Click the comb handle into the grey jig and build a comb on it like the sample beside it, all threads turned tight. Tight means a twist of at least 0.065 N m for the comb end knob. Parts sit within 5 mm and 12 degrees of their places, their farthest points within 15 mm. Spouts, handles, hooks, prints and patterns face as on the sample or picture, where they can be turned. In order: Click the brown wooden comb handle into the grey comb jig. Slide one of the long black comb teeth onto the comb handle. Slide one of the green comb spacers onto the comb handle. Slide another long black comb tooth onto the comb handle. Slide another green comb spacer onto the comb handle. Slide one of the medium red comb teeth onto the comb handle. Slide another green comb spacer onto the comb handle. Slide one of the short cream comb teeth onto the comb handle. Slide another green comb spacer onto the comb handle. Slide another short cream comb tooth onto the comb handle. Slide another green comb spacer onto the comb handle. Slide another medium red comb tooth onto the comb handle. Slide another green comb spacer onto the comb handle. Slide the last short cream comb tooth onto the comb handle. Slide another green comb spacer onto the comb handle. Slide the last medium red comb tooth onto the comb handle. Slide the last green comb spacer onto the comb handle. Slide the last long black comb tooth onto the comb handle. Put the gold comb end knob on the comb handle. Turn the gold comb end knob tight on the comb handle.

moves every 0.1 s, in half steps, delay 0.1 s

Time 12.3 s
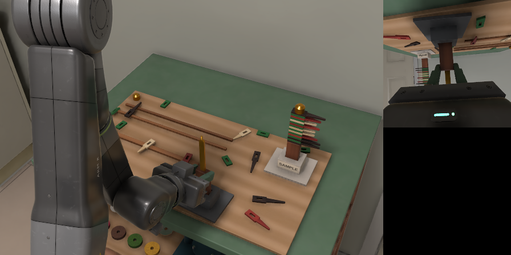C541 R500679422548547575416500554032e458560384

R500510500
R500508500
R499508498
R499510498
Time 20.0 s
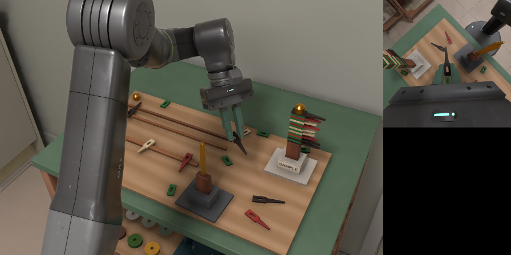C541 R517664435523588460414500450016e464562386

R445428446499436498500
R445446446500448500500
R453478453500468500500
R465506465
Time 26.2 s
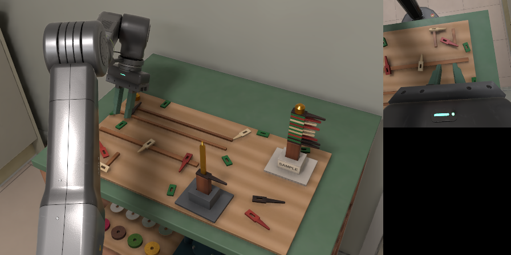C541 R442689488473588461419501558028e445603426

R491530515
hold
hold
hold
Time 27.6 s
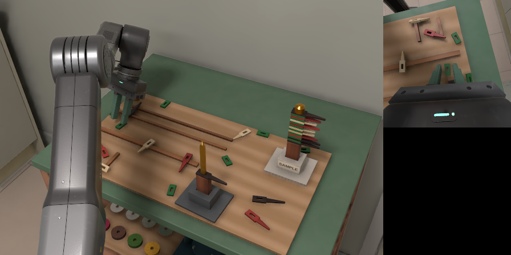C541 R440699491471588462421500561028e445609429

R501512497
hold
hold
R501498497500500500472
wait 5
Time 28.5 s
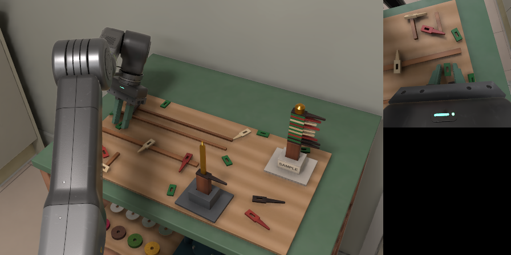C541 R440701491471588463421500562028e445609430

hold
hold
hold
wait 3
R509468487
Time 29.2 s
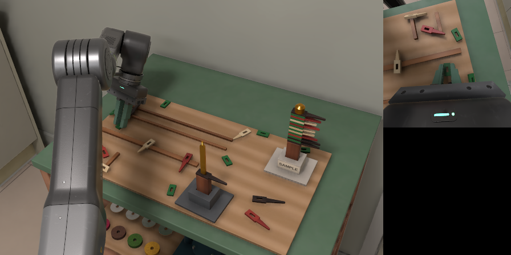C541 R440701491471588463421500562016e445609430

R523440472502506499500
R541426449502520499500
R554426430500536500500
R564430418498550501500
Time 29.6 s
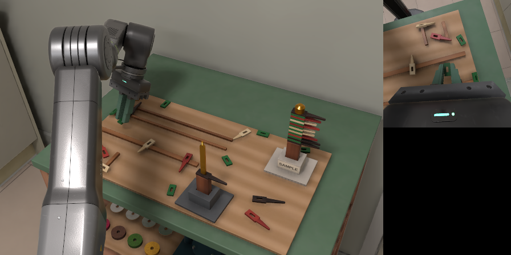C541 R447689483468589467428500570016e450591419

R568436417498558501500
R568440417500560500500
R566440418500558500500
R567438419500558500500
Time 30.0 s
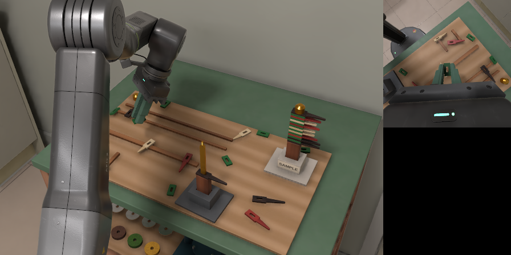C541 R461675465456588484465500594016e461570399

R569440419498560501500
R570440418498560501500
R570440418500558500500
R570440418500558500500
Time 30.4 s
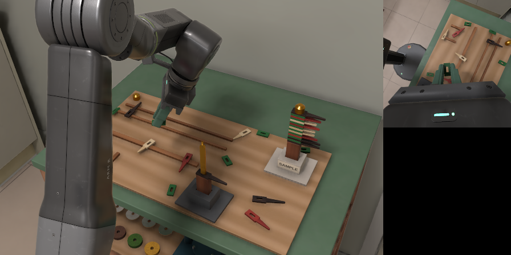C541 R477662448453588505511500599016e465556375

R571442420500558500500
R569450420499548498500
R565462425497536499500
R551488438498520501500
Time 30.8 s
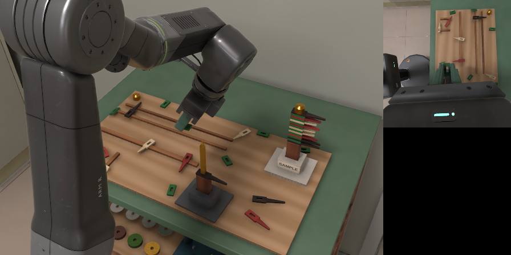C541 R493651430459588524549499587016e464549355

R535512456
R517514479499500498500
R504504494
hold
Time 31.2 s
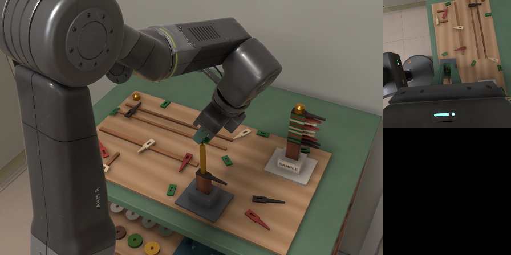C541 R499651422460588526554500584016e465549354

hold
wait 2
R497500499
R496500500
hold
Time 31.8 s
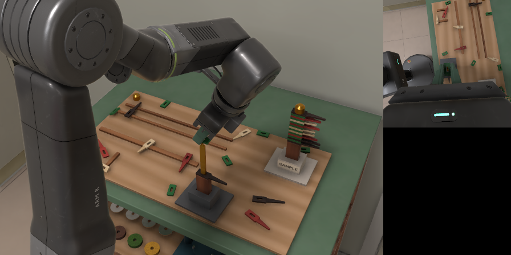C541 R499652422460588526554500584016e465549354

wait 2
R500500500
R500502500
R499504498
R499508498
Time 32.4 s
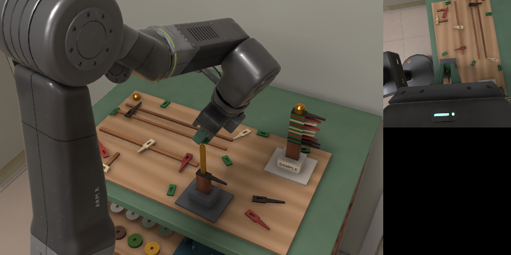C541 R499652422460588526554500584016e465549354

R499508498
R499508498
R499508498
R498508501
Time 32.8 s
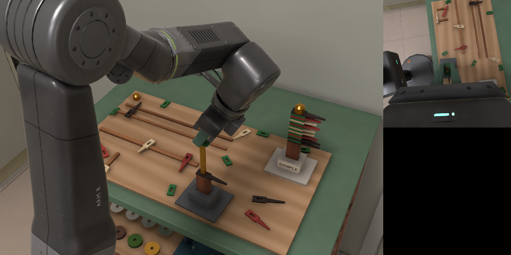C541 R499654422460588525554500584016e466549355

R498508501
R499508498
R499508498
R499508498
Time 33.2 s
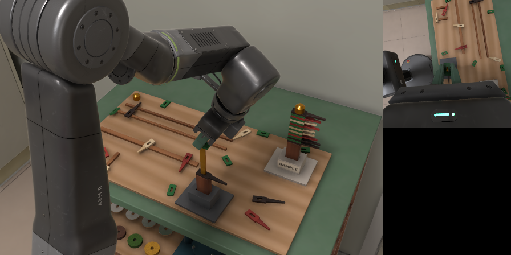C541 R499656422460588526554500584016e466550356

R497506499
hold
hold
hold
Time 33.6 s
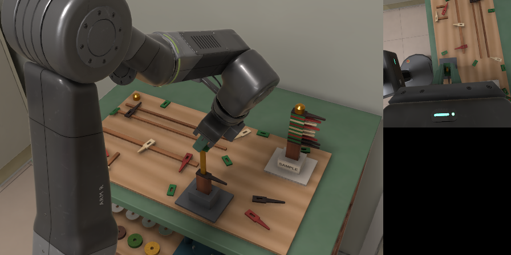C541 R499657422460588525554500584016e467550356

R499526498
R499556498
R500572500
R500574500
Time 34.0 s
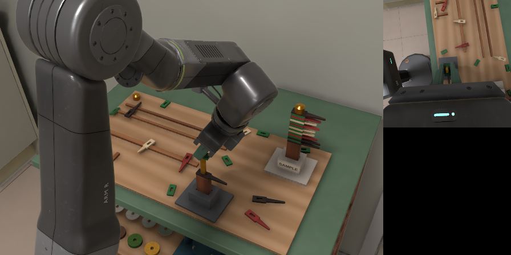C541 R499667422460588525554500584016e471552362

R499560498
R499540498500500500510
R497518499500500500509
R497504499
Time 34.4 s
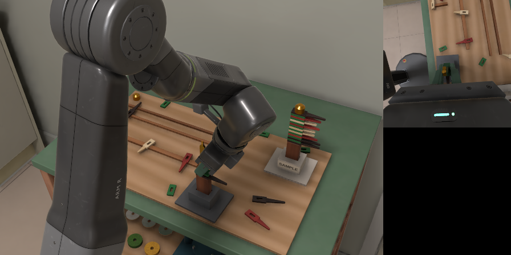C541 R499677422460588525554500584015e475555367

hold
R499500498
hold
hold
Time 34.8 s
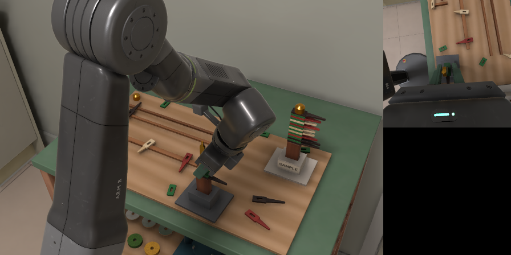C541 R499677422460588525554500584025e475555367

hold
R507474492
R519448485500500500503
R539432474502496499500
R556436468502488499500
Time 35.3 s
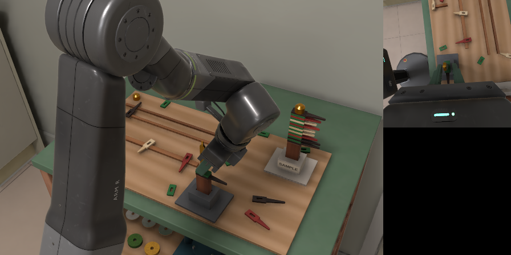C541 R502670420460588525553500584025e474553362

R568484480500480500500
R574540498497474499500
R571574512497470499500
R566584514500470500500
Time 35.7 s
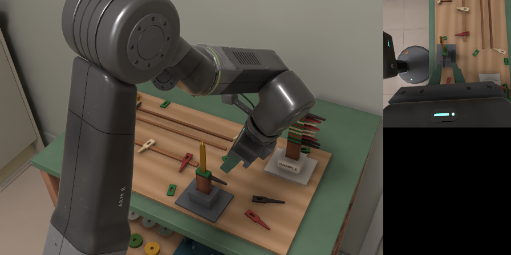C541 R518670417457588518539500592028e486560369

R559586513502472499500
R551584510501476497500
R532570508499486498500
R514552502
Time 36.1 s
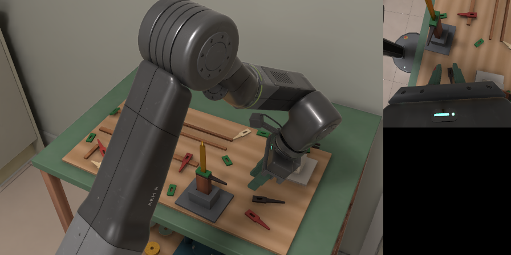C541 R530689420454588509520500598028e501573381

R504526500
R499506498502500499500
R497498499
hold
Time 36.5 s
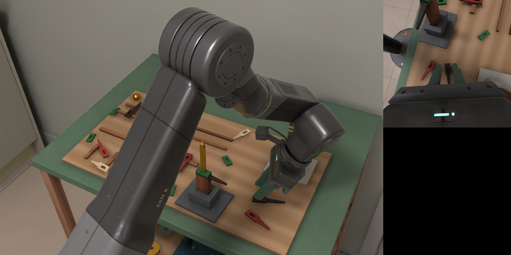C541 R532695420454588509519500598028e502575382

R497500499
R497514499
R497528499
R498530501
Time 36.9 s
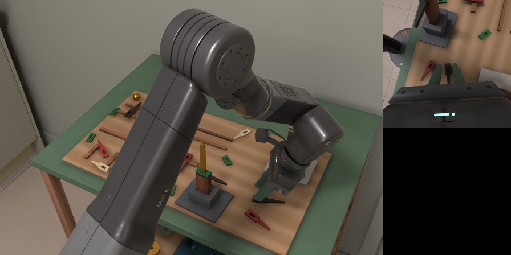C541 R531698420454588509519500598028e504577384

R498524501
R497512499
hold
hold
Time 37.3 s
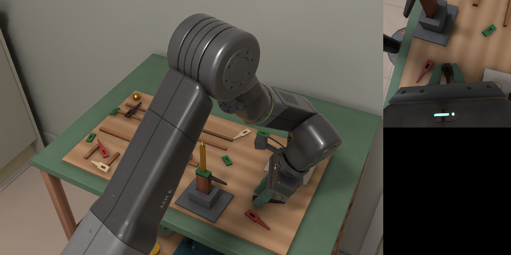C541 R531701421454588509519500598028e505579385

R497498499500500500472
hold
hold
hold
hold
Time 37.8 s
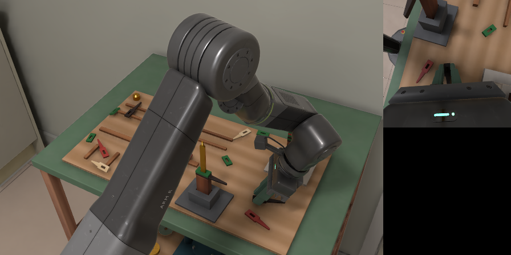C541 R531701421454588509519500598016e505579385

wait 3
R493468499
R484434498499502498500
R470408501499512498500
R455394503500520500500
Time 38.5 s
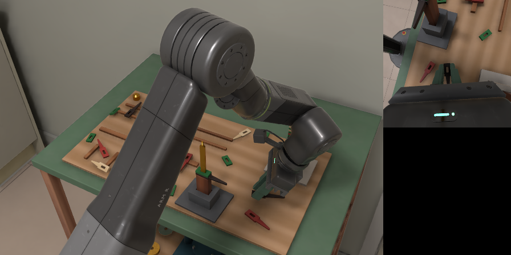C541 R529692421455589510521500598016e498571380

R446390502501524502500
R442390502501524502500
R442392502501524502500
R440394503501526502500
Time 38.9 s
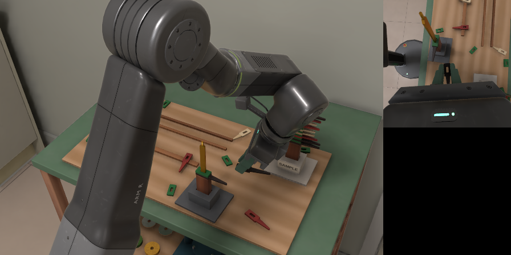C541 R518668421457588518538500592016e481556366

R435406503501524502500
R433426502500518500500
R439466501498510501500
R450502501501504502500
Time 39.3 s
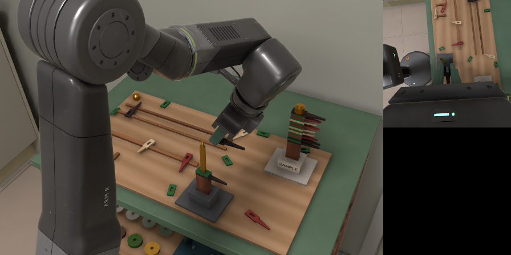C541 R504650422460588525553500585016e466549354

R472512502501502502500
hold
R499500498
hold
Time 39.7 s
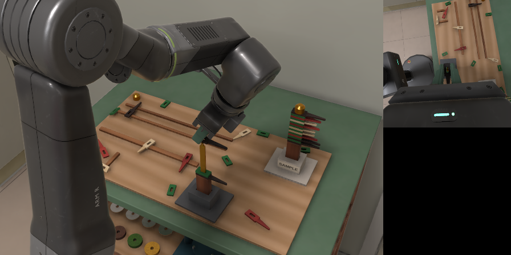C541 R499651422460588526554500584015e465549354

hold
R497502499
R497504499
R497506499
R499508498
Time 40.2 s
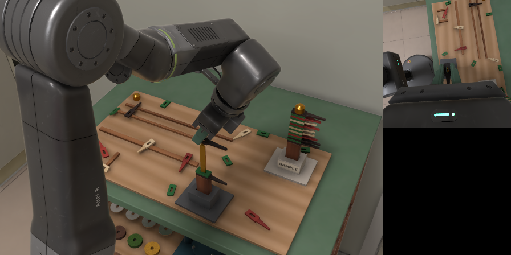C541 R499652422460588526554500584015e465549354

R499508498
R500508500
R500508500
R497508499
